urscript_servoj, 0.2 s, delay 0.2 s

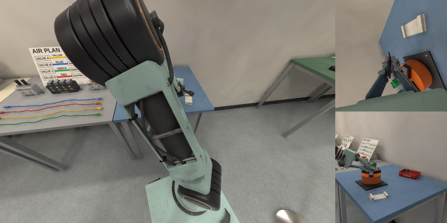R joints -50 26 -67 136 4 -24 115, 564 -173 964, 76 -44 -48, -41 24 -88, 4. Torso joints 255. Base. Camera -6 109 1391, 64 -22 -74, -33 -94 0
servoj([-0.8787, 0.4596, -1.1626, 2.3656, 0.0757, -0.4248, 2.0022])
rq_move(248)
set_torso([0.255])
set_base([0.000, 0.000, 0.0000])

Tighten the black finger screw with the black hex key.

servoj([-1.0668, 0.6126, -1.2927, 2.3381, 0.3159, -0.2779, 2.0138])
rq_move(255)
set_base([0.000, 0.000, 0.0001])
